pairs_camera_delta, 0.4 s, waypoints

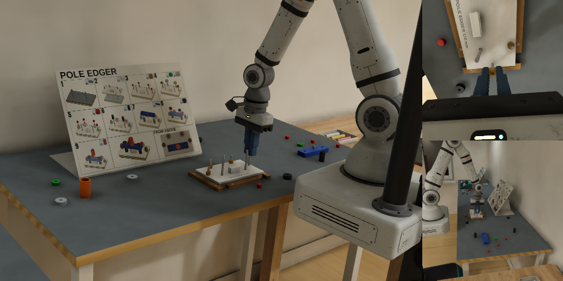R 114 29 1624, -9 94 32, -63 -30 72, 12. Base. Camera 614, 8 -94 -33

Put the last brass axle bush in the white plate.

position x=+0 y=+2 z=+1 rotation rx=-0.1 ry=+0.2 rz=+0.0 grip=-12 | base forward=+0 left=+0 turn_left=+0.0
